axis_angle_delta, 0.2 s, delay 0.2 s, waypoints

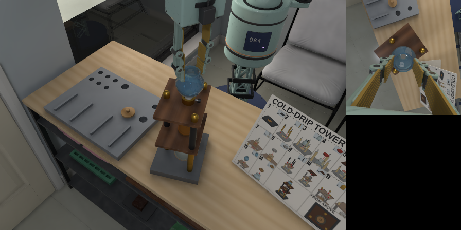R 830 -335 1255, 0 0 -100, -55 83 0, 55. Base. Camera 1480 -336 1774, -67 -5 -74, -8 100 1

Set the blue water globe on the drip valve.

position: 0.0 0.0 -0.2; rotation: -0.15 -0.05 0.99 0.5; gripper: 4.4
base: 0.0 0.0 0.0
